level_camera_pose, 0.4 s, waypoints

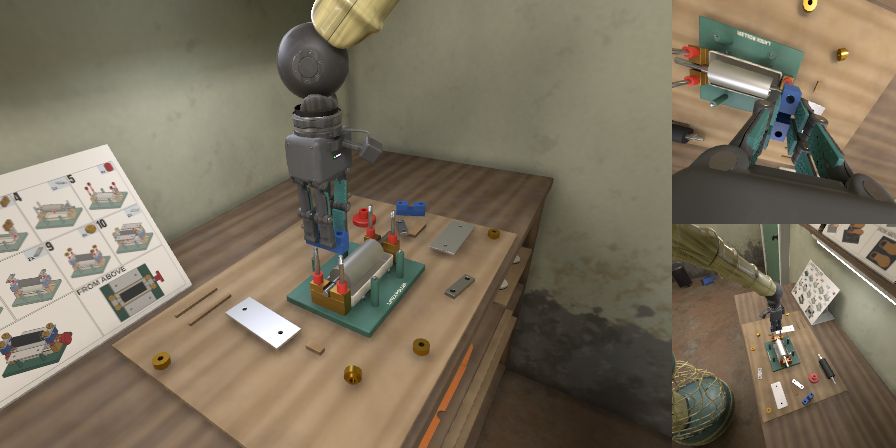R -31 290 510, 0 100 0, -57 0 -82, 20. Base. Camera 464, -3 48 87, 100 5 0
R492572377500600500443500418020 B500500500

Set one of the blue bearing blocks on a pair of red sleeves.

R492576377499600501443500418009
